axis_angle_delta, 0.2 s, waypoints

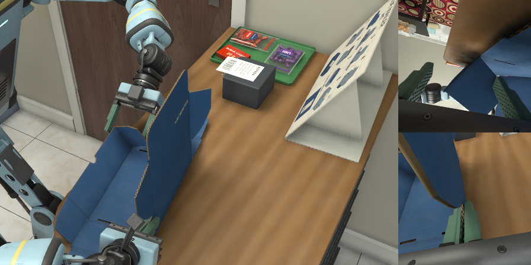R 603 -148 62, 0 93 -37, 100 0 -1, 3. L 419 93 46, -1 -88 -48, 100 -1 0, 90. Base. Camera 933 -725 923, -27 68 -68, 93 36 0

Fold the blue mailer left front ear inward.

right position: 0.0 0.0 0.0; rotation: 0.57 -0.49 -0.65 0.4; gripper: 0.0
left position: 0.1 -3.1 -0.1; rotation: 0.86 -0.51 0.03 0.1
